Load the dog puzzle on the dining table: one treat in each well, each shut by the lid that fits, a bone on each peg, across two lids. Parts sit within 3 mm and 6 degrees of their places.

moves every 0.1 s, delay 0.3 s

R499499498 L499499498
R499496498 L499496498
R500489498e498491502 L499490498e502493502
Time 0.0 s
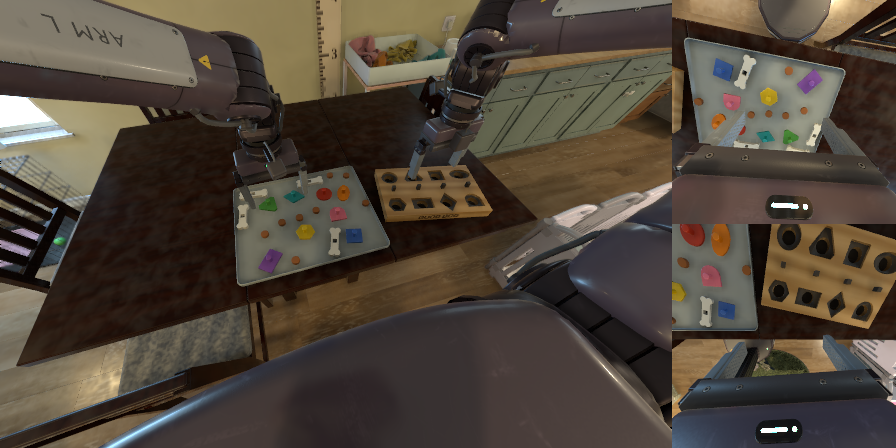C555 R556595360500600500592500538110e593502296 L464598338500600500408500462110e435496268 E478555

R500481498e498482503 L500482498e502485503
R499476498e498478503 L500476498e502480502
R499476498e497478503 L500476498e502480502
R500478499e497479503 L499478499e502481503
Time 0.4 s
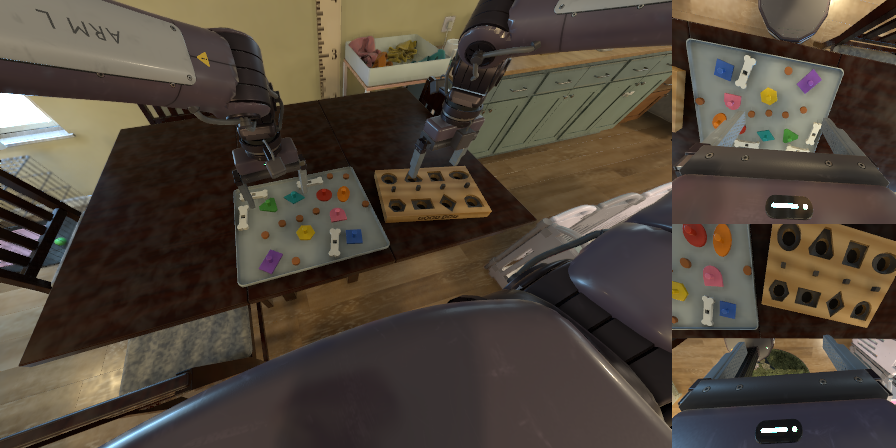C555 R556594359500600500592500538110e593502296 L464597338500600500407500462110e436496268 E478555

R500485499e498482505 L499485499e501485505
hold
R499499498
hold
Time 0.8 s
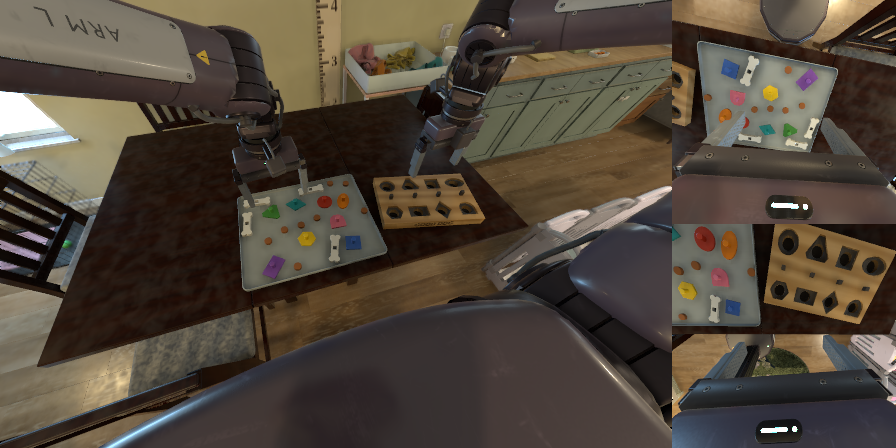C555 R556594360500600500592500538110e593502296 L464597338500600500408500462110e435496268 E478555

hold
hold
hold
B502496495
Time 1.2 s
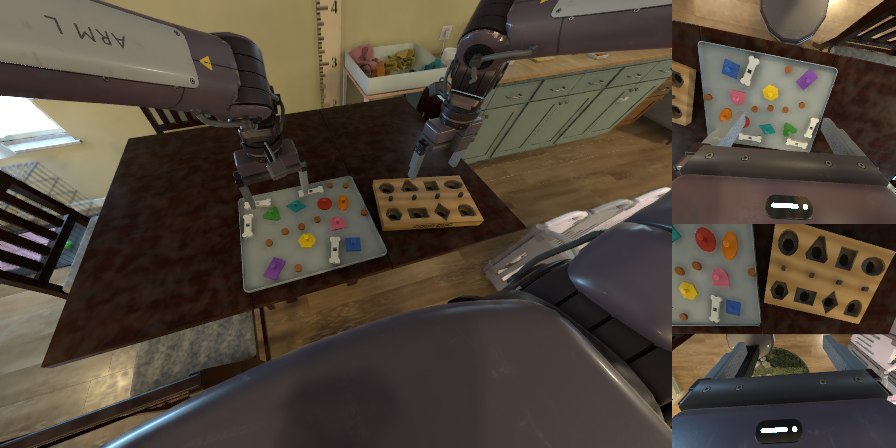C555 R556595359500600500592500538110e593502296 L464598338500600500407500462110e435496268 E478555

B506489487
B510481478
R504501502 B513473470
B516466463
